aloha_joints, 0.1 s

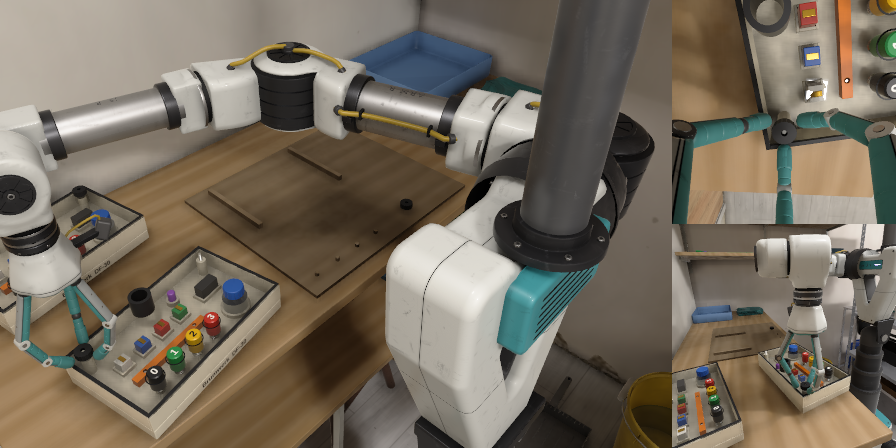R joints 95 -12 -91 63 -88 89 101, 470 265 68, 0 0 -100, -90 44 0, 29, tips 0 -21 199, 18 10 200, -18 11 199. Torso joints 317. Base. Camera -127 376 711, 54 -55 -64, -71 -70 0
[1.659, -0.218, -1.591, 1.091, -1.539, 1.560, 1.762, 0.17, 0.000, -0.021, 0.199, 0.018, 0.010, 0.200, -0.018, 0.011, 0.199, 0.317, 0.000, 0.000, 0.000]

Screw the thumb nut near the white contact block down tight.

[1.659, -0.225, -1.591, 1.081, -1.539, 1.560, 1.760, 0.17, 0.000, -0.021, 0.199, 0.018, 0.010, 0.200, -0.018, 0.010, 0.199, 0.317, 0.000, 0.000, 0.000]
